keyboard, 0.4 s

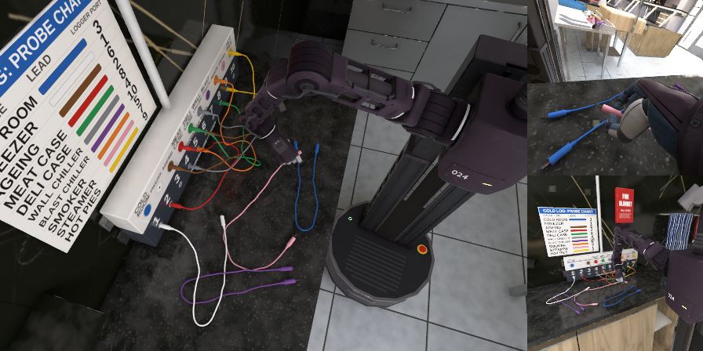R 75 837 545, 35 91 23, 53 0 -85, 2, tips 15 28 90, 16 48 91, 6 38 53, -9 36 47, -18 35 43. Base. Camera 903, -3 87 50, 100 3 0

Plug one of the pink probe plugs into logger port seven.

> a15 r2 w26 i1 q14 j1 x2
